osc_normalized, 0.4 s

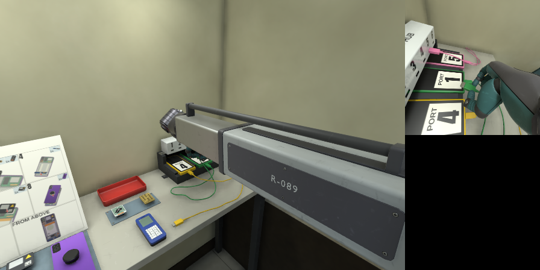R 774 -2 850, 30 0 -95, -18 -98 -6, 0, tips 18 34 104, 19 61 105, 7 33 76, -8 30 69, -17 31 61. Base. Camera 54 288 1253, 86 -37 -36, -40 -92 -1

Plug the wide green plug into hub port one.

[0.135, 0.311, 0.030, 0.007, -0.011, 0.434, 1.00, 0.000, 0.005, -0.001, 0.000, 0.000, 0.000, 0.000, -0.001, -0.010, -0.002, -0.003, -0.011, 0.000, -0.001, -0.016, 0.000, 0.000, 0.000]
